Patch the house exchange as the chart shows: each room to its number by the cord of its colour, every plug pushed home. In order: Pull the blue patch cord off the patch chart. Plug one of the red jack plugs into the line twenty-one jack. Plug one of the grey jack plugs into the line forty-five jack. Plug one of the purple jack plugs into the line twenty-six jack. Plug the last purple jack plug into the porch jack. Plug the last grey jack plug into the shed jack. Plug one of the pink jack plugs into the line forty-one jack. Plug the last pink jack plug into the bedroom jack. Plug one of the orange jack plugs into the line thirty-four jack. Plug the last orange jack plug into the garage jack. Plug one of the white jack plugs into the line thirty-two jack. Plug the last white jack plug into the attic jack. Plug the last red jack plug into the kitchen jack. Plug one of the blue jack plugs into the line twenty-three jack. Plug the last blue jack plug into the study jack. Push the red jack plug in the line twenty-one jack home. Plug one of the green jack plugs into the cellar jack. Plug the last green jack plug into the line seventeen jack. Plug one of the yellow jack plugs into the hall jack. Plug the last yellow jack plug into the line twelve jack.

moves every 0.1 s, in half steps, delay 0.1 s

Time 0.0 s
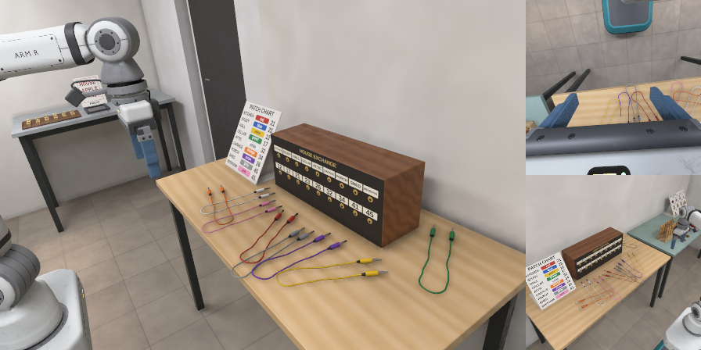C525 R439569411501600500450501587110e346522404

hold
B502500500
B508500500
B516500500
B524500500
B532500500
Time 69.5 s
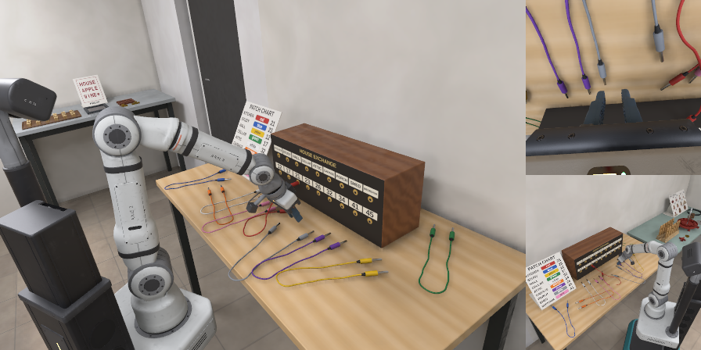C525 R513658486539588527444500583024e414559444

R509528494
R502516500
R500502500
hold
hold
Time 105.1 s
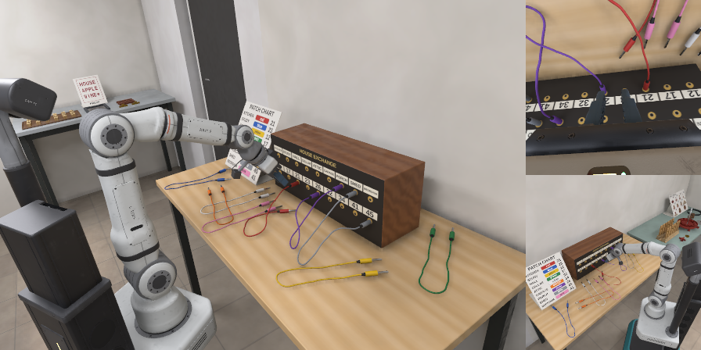C525 R502638518551581528450501587024e407559442

R438548574
R443554571500502500500
R460568557
R477578540
R493570522
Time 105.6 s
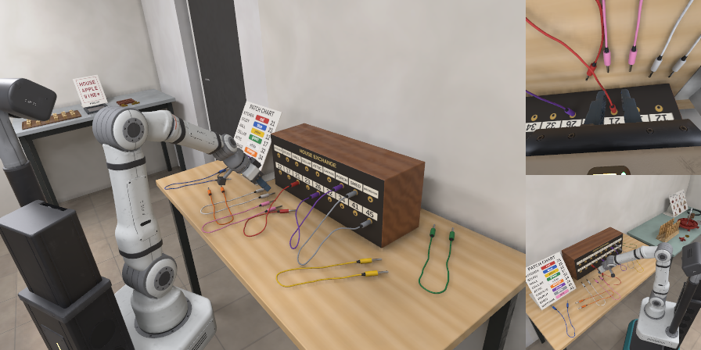C525 R488655536551581528451501587024e414560452

R500550508
R500524502
hold
R500500500
hold
hold
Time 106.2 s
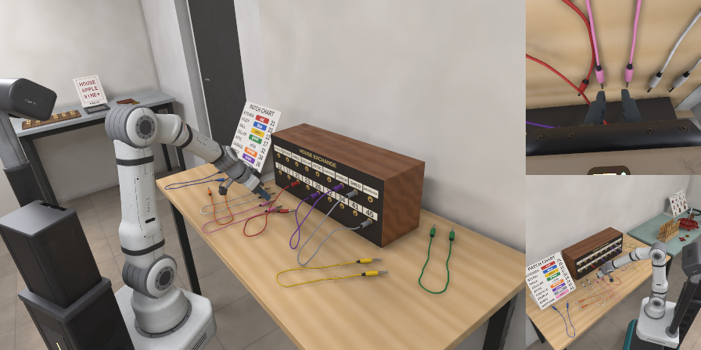C525 R487662537550582528451501587024e416560456

hold
R505504497500508500493
R511512493500514502500
R513526485500512502500
R513538476
R509542479
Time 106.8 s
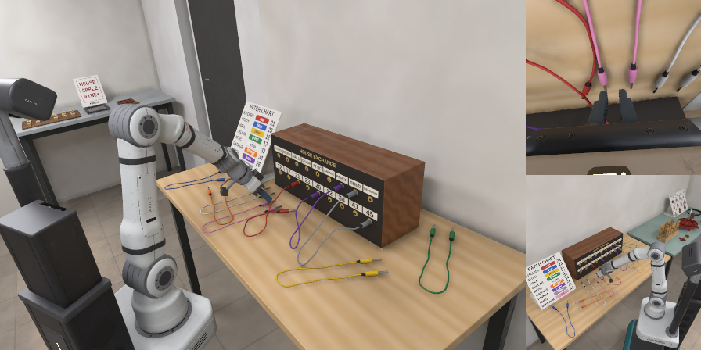C525 R489666535551582525457500590017e419561459

R506538490
R503524497
hold
R500502498
R500500500500500500483
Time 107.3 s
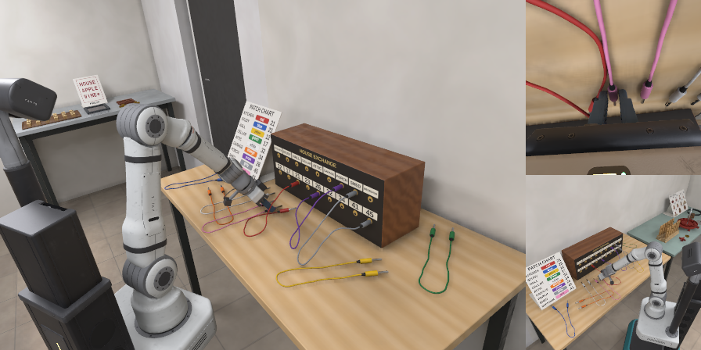C525 R491672533551582525457500590017e421562461

R500500500
hold
hold
hold
hold
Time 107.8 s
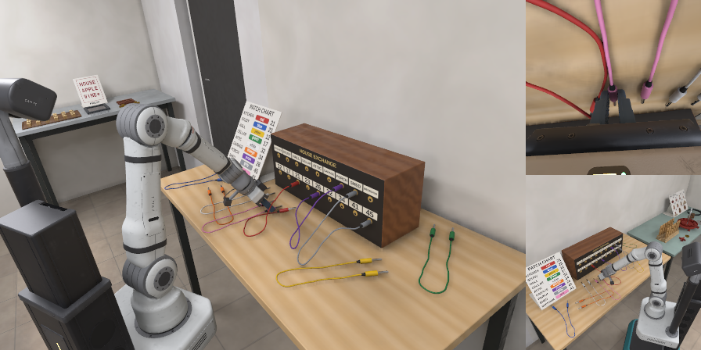C525 R491672533551582525457500590013e421562461

R500498500
R498482500
R498464500
R500456500
R500462500
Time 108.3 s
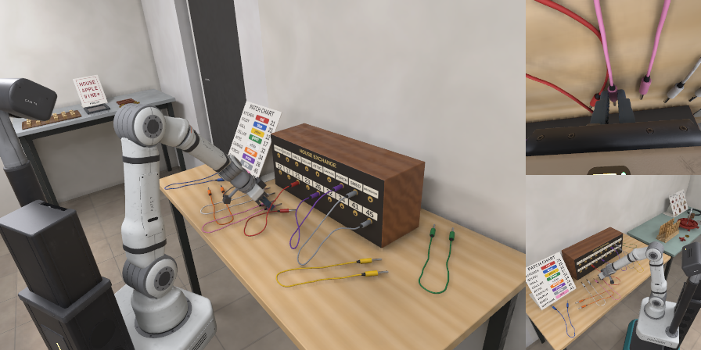C525 R490669533551582525457500590012e419561459

R500478500
hold
hold
hold
R500478500
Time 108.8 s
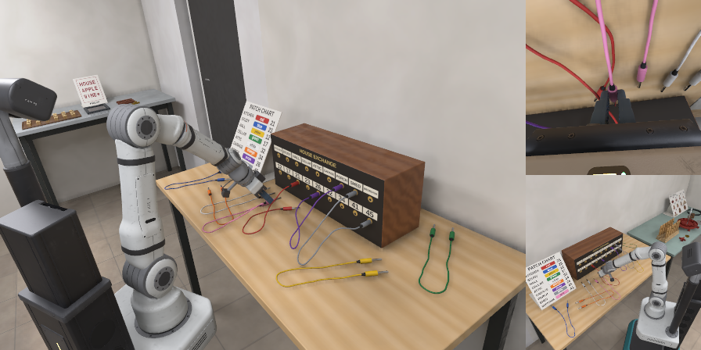C525 R491663533552582525457500590012e417560456

R501454498
R507430488
R519420477500498500500
R537422458
R554434440500496500500
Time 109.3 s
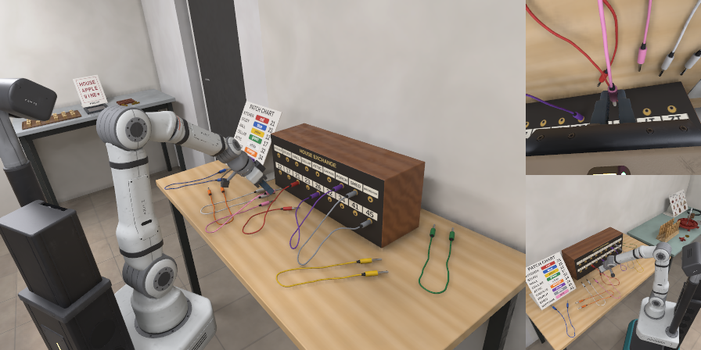C525 R494649530551582525456500590012e412559447

R563446429500496500500
R567450427500496500500
R569454426500496500500
R570454424500494498500
R568454424500494498500
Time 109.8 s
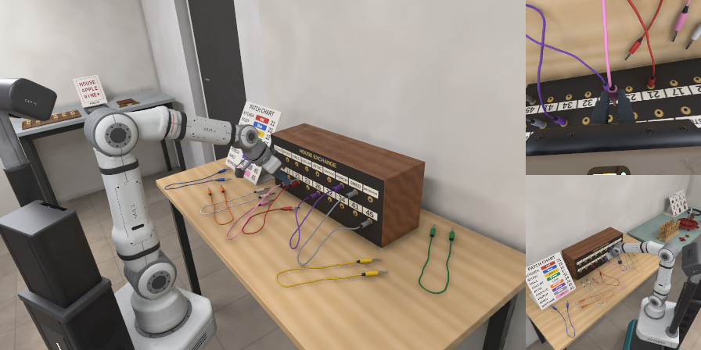C525 R511635512550582528453499588012e409559443

R568454424
R569454426498496500500
R571454426498496500500
R570454424500496498500
R570454424500496498500
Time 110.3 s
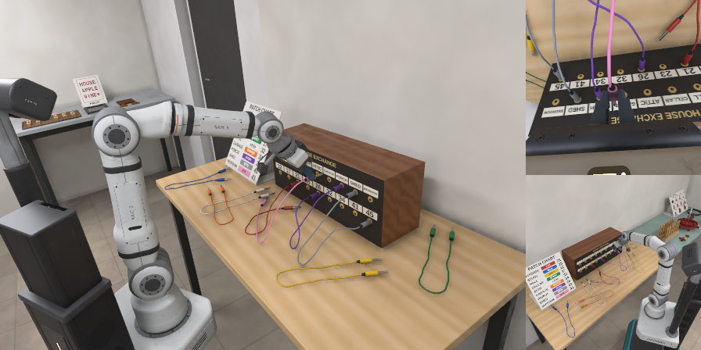C525 R529623492549582529450500586012e414559444

R568454424500496500500
R567460428500496500500
R558496441500496498500
R543536457
R526568479
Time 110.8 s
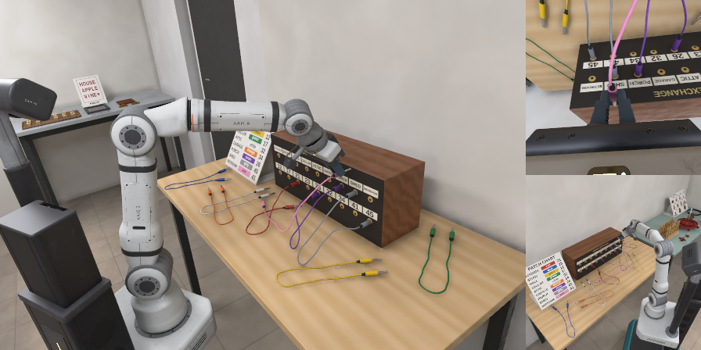C525 R546616474548582531446500584012e426561444

R509582496500500500500
R502588501
R502588501
R502586501
R501586504
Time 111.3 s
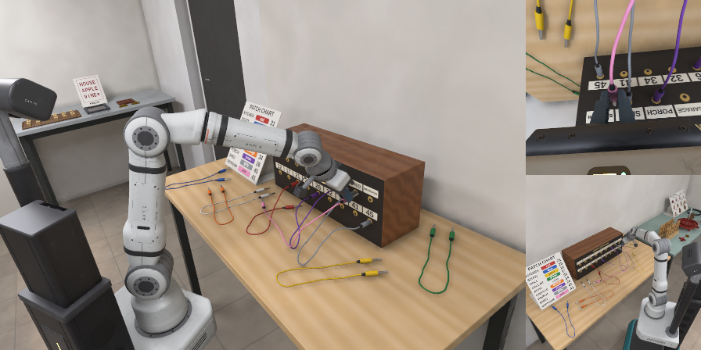C525 R549638473548582531446500584012e432562445

R496580511
R492572520
R486548528
R485526530
R488508519
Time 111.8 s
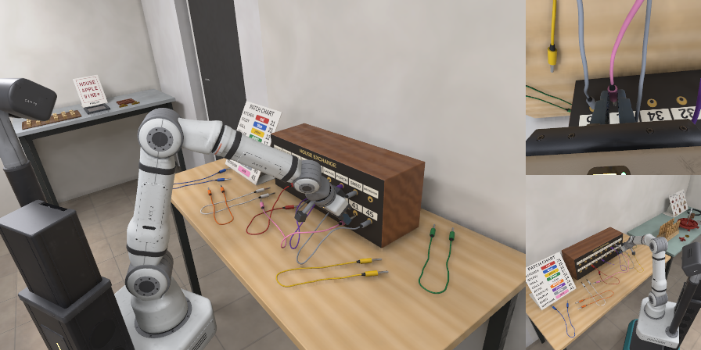C525 R547655478548582531446500584012e437563447

hold
hold
hold
hold
R505496503
R510494506500502502500
